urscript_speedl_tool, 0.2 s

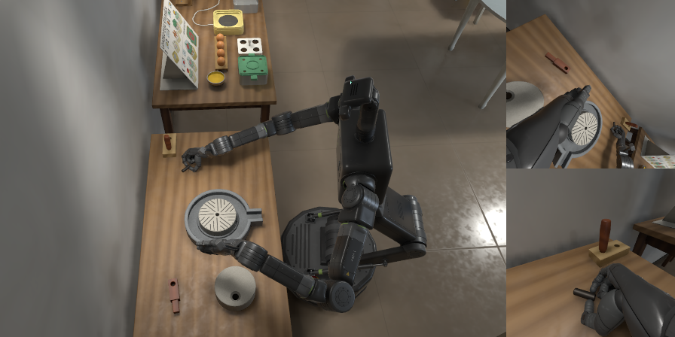R -256 1550 1104, -40 82 -41, -71 0 70, 6, tips 17 32 106, 18 61 108, 6 44 74, -10 40 66, -21 39 60. L -91 1257 660, -23 20 95, 59 -75 30, 29, tips 55 -104 74, 27 -143 97, 4 -153 102, -18 -145 98, -40 -123 85. Base. Camera 1549, 2 81 58, 100 -2 0

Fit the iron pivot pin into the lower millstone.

speedl(in_tool([0.000, 0.000, 0.000, 0.00, 0.00, 0.00]), a=5) # right
rq_move(249) # right
set_thumb([0.000, 0.010, 0.000]) # right
set_index([-0.002, -0.013, 0.000]) # right
set_middle([0.000, 0.000, 0.000]) # right
set_ring([0.000, 0.000, 0.000]) # right
set_little([0.000, 0.000, 0.000]) # right
speedl(in_tool([0.000, 0.000, 0.000, 0.00, 0.00, 0.00]), a=5) # left
rq_move(178) # left
set_thumb([0.000, 0.000, 0.000]) # left
set_index([0.000, 0.000, 0.000]) # left
set_middle([0.000, 0.000, 0.000]) # left
set_ring([0.000, 0.000, 0.000]) # left
set_little([0.000, 0.000, 0.000]) # left
set_base([0.000, 0.000, 0.00])
